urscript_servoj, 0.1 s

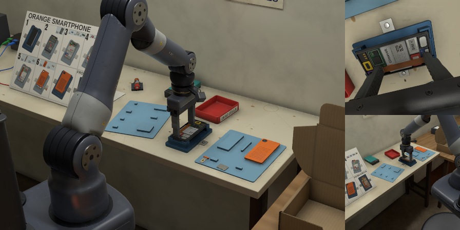R joints -12 44 84 0 52 90, 529 97 47, 0 0 -100, -98 -20 0, 74. Torso joints 516. Camera -561 -1029 963, 59 64 -49, 72 -69 -4
servoj([-0.2028, 0.7745, 1.4631, 0.0011, 0.9020, 1.5721])
rq_move(83)
set_torso([0.516])

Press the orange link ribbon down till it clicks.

servoj([-0.2035, 0.7746, 1.4689, -0.0020, 0.8947, 1.5750])
